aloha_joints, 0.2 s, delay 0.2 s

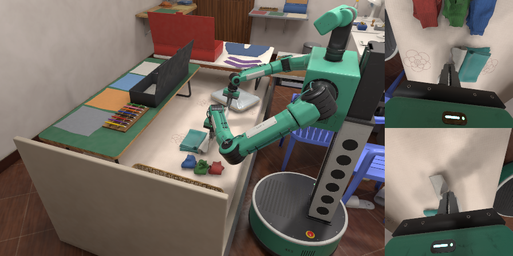R joints 51 53 -70 88 70 -67 -60, 609 -349 153, 11 13 -99, -99 -4 -12, 4. L joints 51 24 -73 91 52 -78 -26, 585 52 156, 13 -14 -98, 99 5 13, 4. Torso joints 549. Base. Camera 149 1324 1150, 33 -75 -57, -91 -41 0
[0.884, 0.427, -1.269, 1.589, 0.902, -1.369, -0.458, 0.04, 0.883, 0.921, -1.220, 1.534, 1.220, -1.178, -1.047, 0.04, 0.549, 0.000, 0.000, 0.000]

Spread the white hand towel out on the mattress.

[0.814, 0.444, -1.298, 1.630, 0.859, -1.342, -0.417, 0.04, 0.825, 0.963, -1.267, 1.588, 1.199, -1.106, -1.006, 0.04, 0.548, 0.000, 0.000, 0.000]
